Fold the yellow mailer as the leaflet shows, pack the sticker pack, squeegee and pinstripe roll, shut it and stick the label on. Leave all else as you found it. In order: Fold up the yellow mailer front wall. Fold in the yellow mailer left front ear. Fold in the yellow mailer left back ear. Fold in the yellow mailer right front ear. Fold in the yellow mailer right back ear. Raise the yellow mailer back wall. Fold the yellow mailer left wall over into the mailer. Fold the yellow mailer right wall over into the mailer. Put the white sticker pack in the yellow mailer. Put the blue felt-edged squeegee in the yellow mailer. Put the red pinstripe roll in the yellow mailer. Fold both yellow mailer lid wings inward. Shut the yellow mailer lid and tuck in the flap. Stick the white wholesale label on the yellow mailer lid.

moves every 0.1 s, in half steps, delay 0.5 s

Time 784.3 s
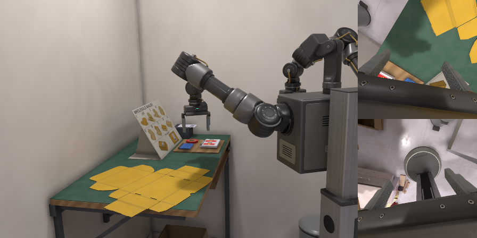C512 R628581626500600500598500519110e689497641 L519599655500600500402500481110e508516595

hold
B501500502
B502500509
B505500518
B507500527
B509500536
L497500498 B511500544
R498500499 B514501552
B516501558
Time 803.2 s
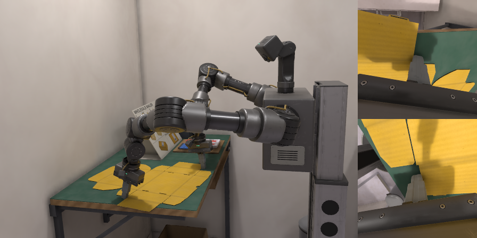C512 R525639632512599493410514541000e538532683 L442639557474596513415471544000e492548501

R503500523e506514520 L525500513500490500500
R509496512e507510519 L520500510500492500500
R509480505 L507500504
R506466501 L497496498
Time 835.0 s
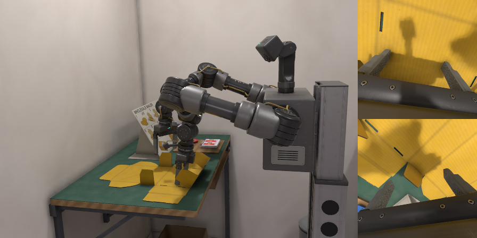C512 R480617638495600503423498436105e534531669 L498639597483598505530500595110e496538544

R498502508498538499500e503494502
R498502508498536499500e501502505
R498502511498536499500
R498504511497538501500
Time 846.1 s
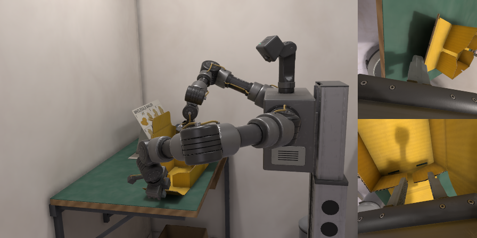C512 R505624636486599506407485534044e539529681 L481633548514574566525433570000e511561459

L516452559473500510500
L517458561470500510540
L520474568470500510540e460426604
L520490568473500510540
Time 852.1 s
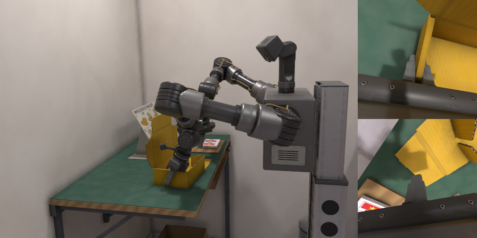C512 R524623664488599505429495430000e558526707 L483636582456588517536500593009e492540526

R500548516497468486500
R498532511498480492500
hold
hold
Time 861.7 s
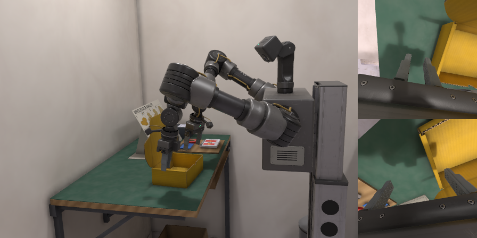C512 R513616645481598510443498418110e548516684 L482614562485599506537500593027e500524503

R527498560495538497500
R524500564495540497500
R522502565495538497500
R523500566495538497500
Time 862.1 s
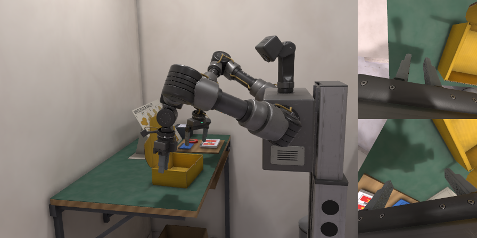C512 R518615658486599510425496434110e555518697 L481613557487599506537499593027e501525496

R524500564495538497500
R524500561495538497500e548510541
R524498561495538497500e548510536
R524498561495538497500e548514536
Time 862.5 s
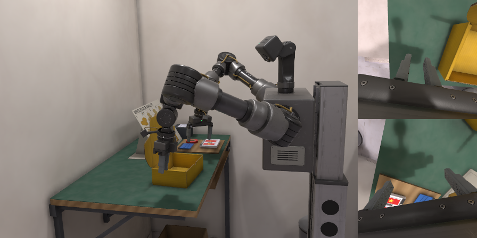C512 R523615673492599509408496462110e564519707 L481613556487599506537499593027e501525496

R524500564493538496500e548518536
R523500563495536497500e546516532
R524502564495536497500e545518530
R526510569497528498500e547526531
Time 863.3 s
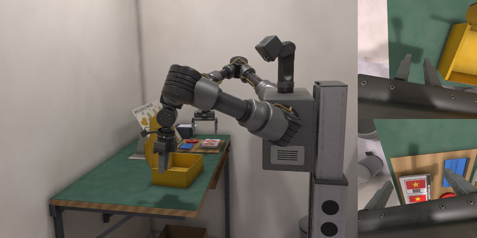C512 R533615700499600502401499517110e585526724 L481613557487599506537500593027e501525496

R509510520
R500500500
hold
hold
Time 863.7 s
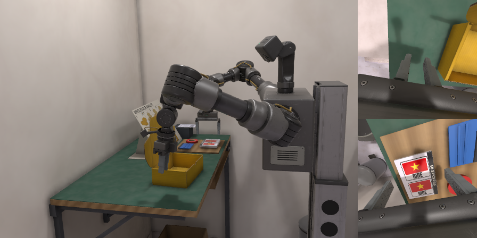C512 R540620717500600500404500528110e595532731 L481613557487599506537499593027e501525496

hold
L502498501
R503500499 L503498499
L504498498
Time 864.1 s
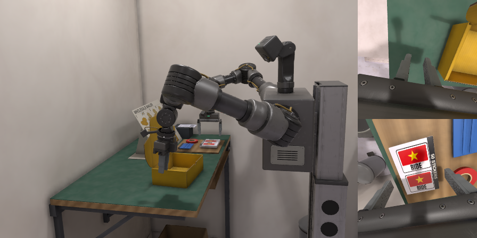C512 R542622722500600500404500528110e599535733 L481613557487599506537499593027e501525496

hold
hold
hold
R501532503500498500500
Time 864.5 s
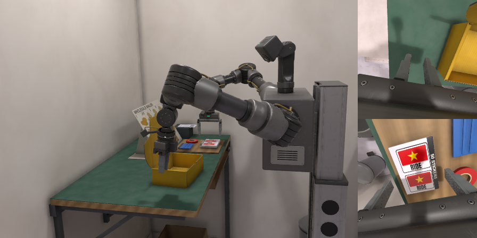C512 R542622722500600500404500527110e599535733 L481613557487599505537500593027e501525496

R502560504e493540512 L500500500
R502556504e494538510
R501536503e494526506
R500524500e496512502
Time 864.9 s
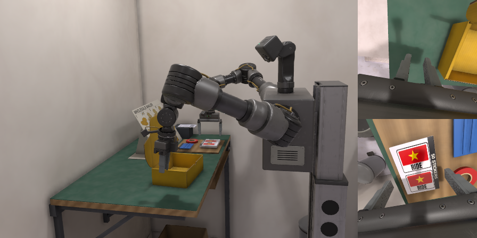C512 R542622722500600500404500527110e599535733 L481613557487599506537500593027e502525496

R501520498e496512502
R501512498e497508501
hold
hold
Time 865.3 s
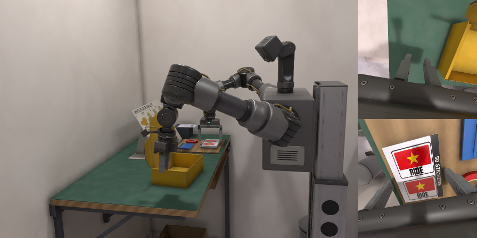C512 R543631722501600500404500527110e598541735 L481613557487599506537500593027e502525496

hold
R500500500500500500480
hold
hold
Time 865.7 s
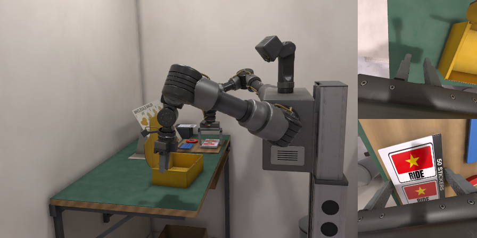C512 R543635722500600500404500527110e597543735 L481613557487599506537500593027e502525496

hold
hold
hold
R500478500
R500442500
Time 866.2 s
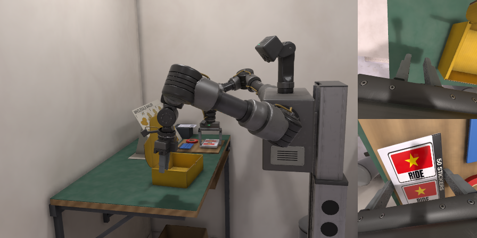C512 R542635723500600500404500527105e597543735 L481613557487599506537500593027e502525496

R501434498
R502462497
R501488498
hold
hold
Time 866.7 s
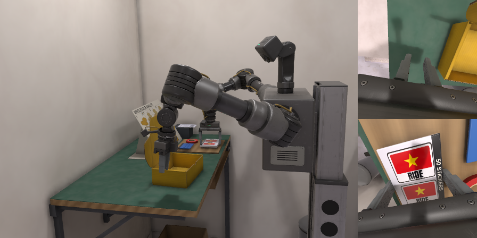C512 R543635723500600500404500527099e598543735 L481613557487599506537500593027e502525496

R489476463500502500500
R478454424500504500500e464460478
R474446405500504500500e453450469
R473454402500504500500e450458467
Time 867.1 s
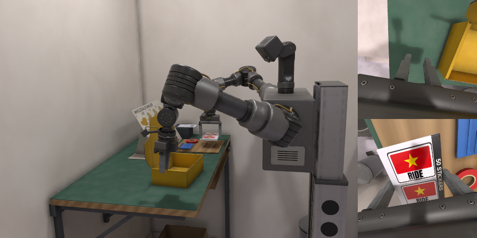C512 R543625722500600500404500527099e600539735 L481613556487599506537499593027e502525496

R471474401500504500500e440468464
R469490397498504499500e430472458
R468498394498504499500e426476453
R466498393497504501500e426478448
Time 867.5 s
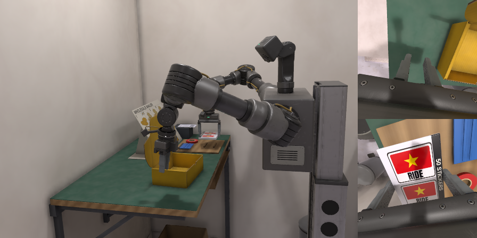C512 R540621715500600500404500528099e596535733 L481613557487599505537500593027e502525496

R466496393499504502500
R467496392500504500500
R468496394498504499500
R467496396498504499500
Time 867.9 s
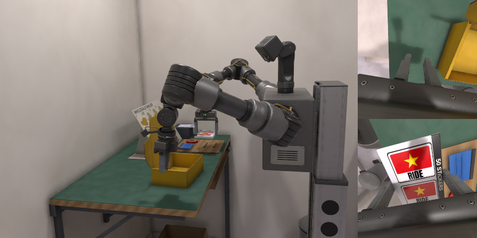C512 R535615697500600501405500531099e583528725 L481613557487599506537500593027e502525496

R464498397e433490422
R462500397499502502500e438492418
R461500399e441496415
R459502398e443500412
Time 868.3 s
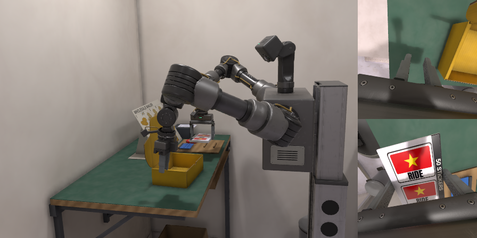C512 R527614672500600501406500534099e567523713 L481613557487599506537500593027e502525496

R459502398
R461500399
R460500401
R457502404
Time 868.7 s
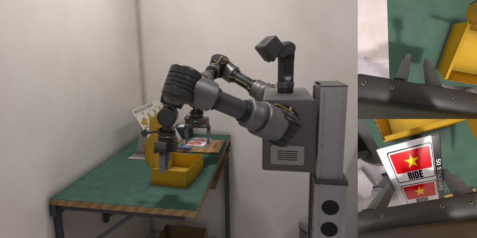C512 R519614650501600501407500536099e552521696 L481613557487599505537500593027e502525496

R446514411e467518403
R441524427e472524411
R459518459
R486506489
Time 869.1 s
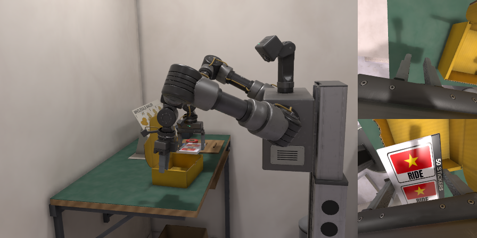C512 R511614628501600501407500536099e541522677 L481613557487599505537500593027e502525496

hold
R502498504
R500504500
R498534499
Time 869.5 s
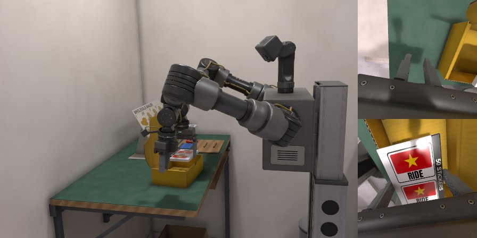C512 R500617609501600501407501536099e534526657 L481613556487599506537500593027e502525496

R497564501
R498578503
R498576503
R502560501
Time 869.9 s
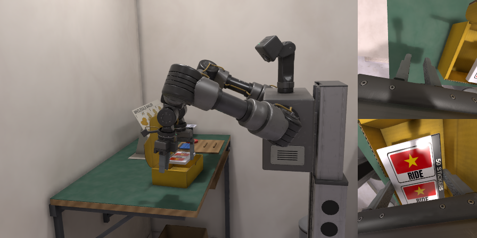C512 R498618608500600500407500536099e533527655 L481613557487599505537500593027e502525496

R501538498e493522496
R500516500
R500506500500500500510
R502504501500500500507
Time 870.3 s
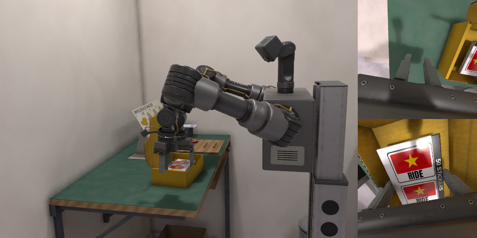C512 R497630608501600500407500536099e530535655 L481613557487599506537499593027e502525496

hold
hold
R500494500
R500456500
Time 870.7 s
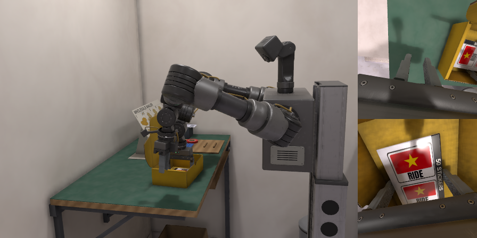C512 R497639608500600500407500536099e528541654 L481613557487599506537499593027e502525496

R499416502
R506398506
R517410515e530434520
R532440547e530448551
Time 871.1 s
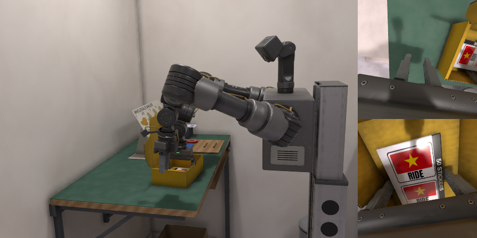C512 R497639608500600500407500536106e528541654 L481613557487599506537500593027e502525496

R548468576e532466582
R554484593e534478598
R554486596e540482597
R550490596e544488594
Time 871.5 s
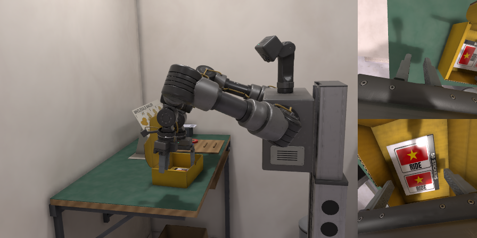C512 R498625608500600500407500536106e531532656 L481613557487599506537499593027e502525496

R546496598e547494592
R543498599e551496589
R540498599501500498486e555500587
R522500602501498498500e554504577
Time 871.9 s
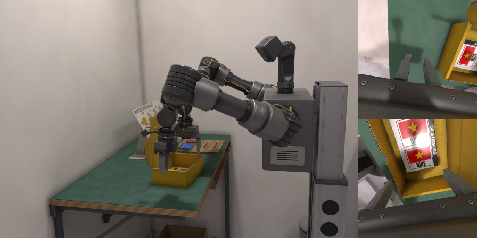C512 R506616622500600500407500536106e538523671 L481613557488599506537499593027e502525496

R502502604500496500500e551508566
R488502605500496500500e544510555
R481502605501496498500
R478500606501494498500
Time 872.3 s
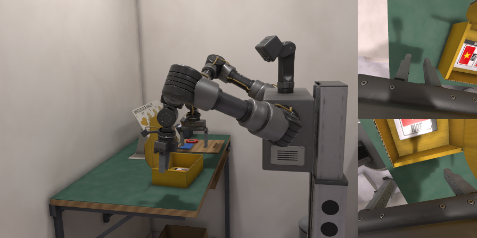C512 R516614643500600500407500536106e548521691 L481613556487599506537499593027e502525496

R478502606502494501500
R479502604502496501500
R480504607502496501500e522508522
R479514604502496501500e515512518
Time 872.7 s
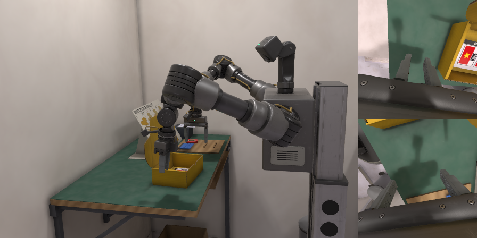C512 R518614665500600500406500534092e559523706 L481613557487599506537500593027e502525496

R478524601502496501500e505520515
R478532601
R478532594502498501500e493540515
R488520558e494534513
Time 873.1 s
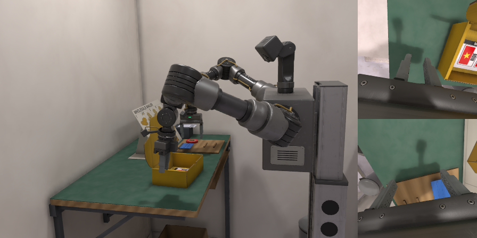C512 R514615684501600500405501531092e566526714 L481613557487599506537499593027e502525496

R496508521e497514505
hold
hold
hold
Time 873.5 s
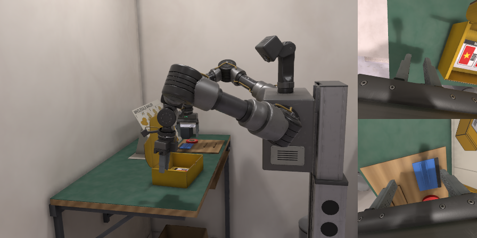C512 R510619709501600500404501528092e568530717 L481613557487599506537500593027e502525496

hold
R496536500
R492566498
R495562497
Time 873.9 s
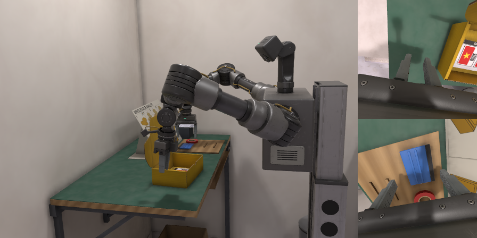C512 R508622717500600500404500527092e567534719 L481613557487599506537500593027e502525496

R497536498
R500522500e499522506
R503520499e499528509
hold
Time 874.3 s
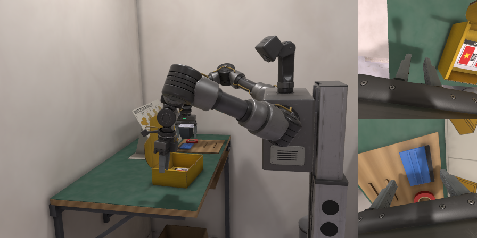C512 R508624717500600501404500527092e566536719 L481613557487599506537500593027e502525496

R499506502
hold
R501500498500500500470
R501498498
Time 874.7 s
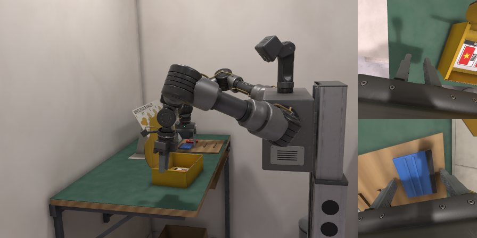C512 R507634716500600501404500527092e564542720 L481613557487599506537500593027e502525496

hold
hold
hold
hold
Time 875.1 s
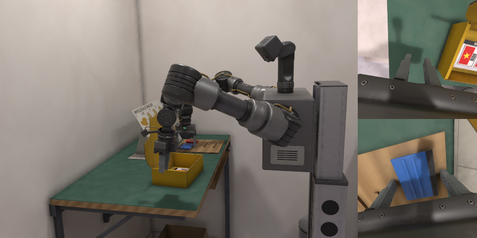C512 R507636717500600501404500527092e564545720 L481613557487599506537500593027e502525496

hold
hold
R500478500
R500442500
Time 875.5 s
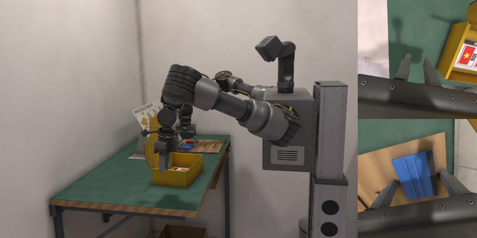C512 R507636716500600501404500527085e564545720 L481613557487599506537500593027e502525496

R500434500
R501464498
R501490498
hold
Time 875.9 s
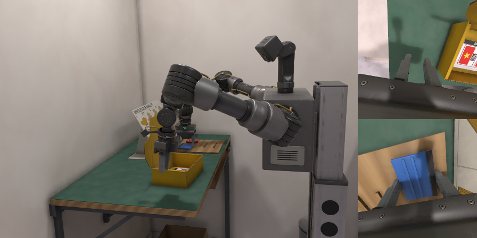C512 R507636716500600501404500527072e564545720 L481613557487599506537500593027e502525496

hold
R514480462
R526458422500502500500
R530446404500504500500e512458491
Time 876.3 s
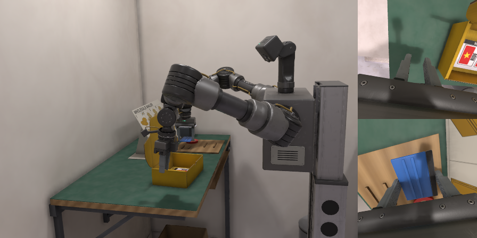C512 R507626716500600501404500527072e566539720 L481613556487599506537499593027e502525496

R531450399498504499500e505444477
R530468397498504499500e497454475
R527484393498504499500
R527492393498506499500
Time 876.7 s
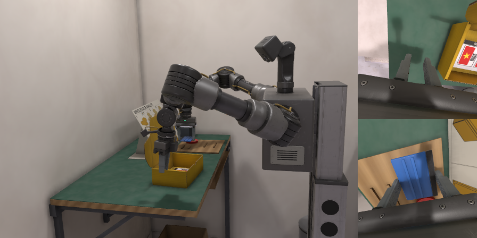C512 R509624711500600501404500527072e566538720 L481613557488599505537500593027e502525496

R527496390498506499500
R526496387498506499500
R523496388498506499500e458482449
R509498389
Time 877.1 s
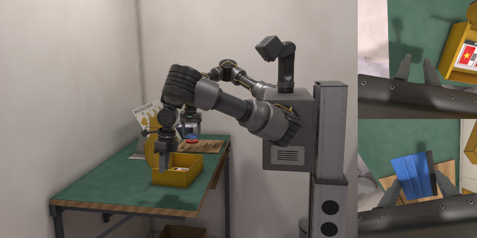C512 R515615690500600501405499531072e568529717 L481613556487599506537499593027e502525496

R492500390
R474502393
R463502396
R458502395500502500500e445498406
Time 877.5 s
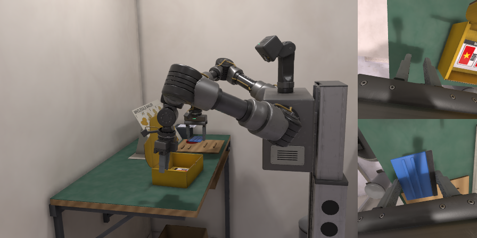C512 R520614667500600501406500535072e562526710 L481613557487599505537500593027e502525496

R460502396e450498402
R460500396e457502404
R458500395e463506403
R457502397e468510399
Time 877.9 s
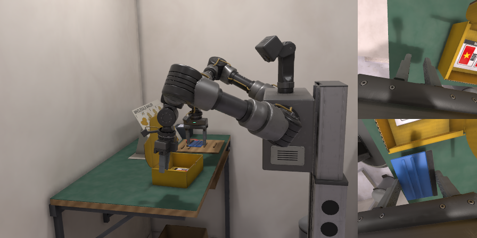C512 R517614644500600500407500536072e550524695 L481613557487599505537500593027e502525496

R456504399e473512397
R452516406e476522397
R449524422e481528407
R463520452
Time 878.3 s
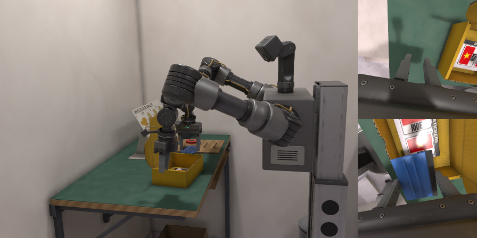C512 R508614622501600501407501536072e539524675 L481613557487599506537500593027e502525496

hold
hold
hold
hold
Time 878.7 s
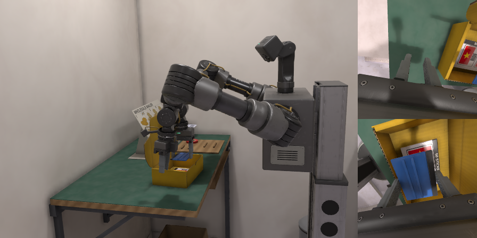C512 R499617601501600501407501536072e533527652 L481613556487599506537500593027e502525496

R498500499
R498514499
R499542502
R499562502
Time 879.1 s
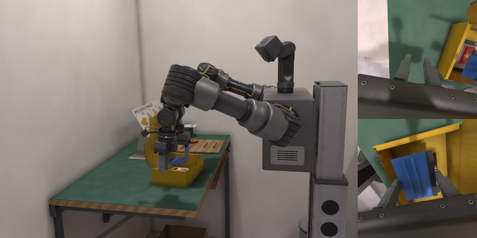C512 R495618597500600500407500536072e531530645 L481613557487599506537499593027e502525496

R499566502
R499558502
R499544502
R500528500
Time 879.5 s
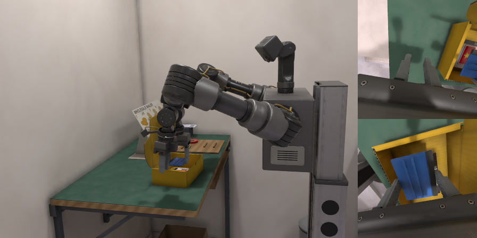C512 R495619597501600501407500536072e531531645 L481613556487599506537499593027e502525496

hold
R500504500500500500514
hold
hold
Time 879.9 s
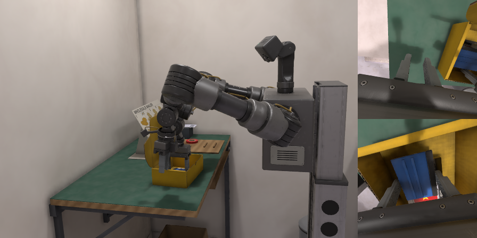C512 R495634598501600500407500536072e528540645 L481613557487599506537499593027e502525496

hold
hold
hold
R502480501
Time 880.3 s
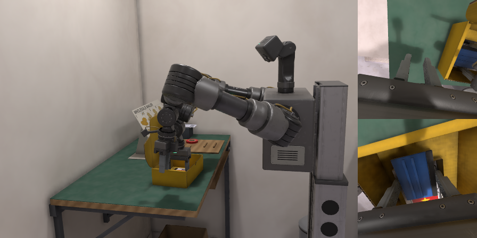C512 R495636598500600500407500536072e527542645 L481613557487599506537500593027e502525496

R502436501e515450502
R506410509
R518416525
R530442551
R538468579
